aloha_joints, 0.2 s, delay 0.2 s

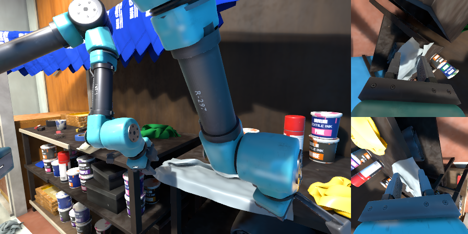R joints 8 59 93 -41 -12 -77, 796 -266 752, 62 31 -72, -72 -14 -68, 40. L joints -17 62 124 -115 59 92, 585 62 747, 52 43 -74, 41 64 66, 40. Camera 437 -517 999, 38 91 -14, 92 -39 -2
[-0.293, 1.078, 2.170, -2.011, 1.036, 1.599, 0.43, 0.144, 1.023, 1.621, -0.715, -0.210, -1.350, 0.42]

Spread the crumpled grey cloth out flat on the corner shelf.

[-0.315, 1.144, 2.171, -2.031, 1.227, 1.434, 0.43, 0.201, 1.047, 1.662, -0.842, -0.448, -1.495, 0.42]
